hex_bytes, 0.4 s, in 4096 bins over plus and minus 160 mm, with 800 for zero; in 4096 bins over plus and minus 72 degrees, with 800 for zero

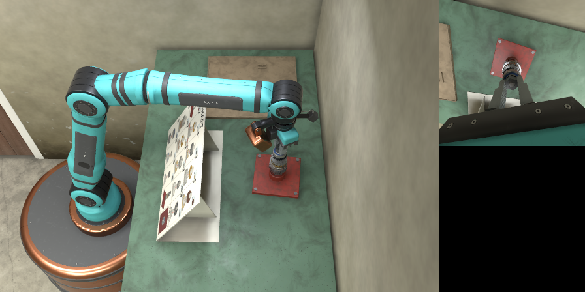R 139 1220 810, 0 100 0, 38 0 -93, 23. Base. Camera 1399, -3 83 56, 100 4 0

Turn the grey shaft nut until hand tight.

800800800800800800ADD800800800
